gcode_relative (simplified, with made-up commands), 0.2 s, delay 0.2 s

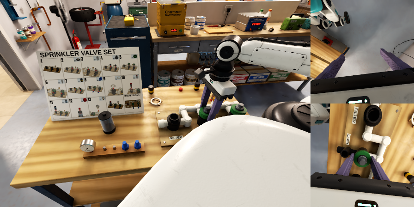R 220 -507 80, 0 0 -100, 79 -61 0, 57. L 346 440 338, 0 0 -100, 0 100 0, 128. Base. Head -50 42. Camera 124 -64 488, 48 -57 -67, -77 -64 0

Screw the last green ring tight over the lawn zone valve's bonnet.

T1 G91 G1 X0.0 Y0.0 Z0.0 A0.0 B0.0 C0.0 S67.6
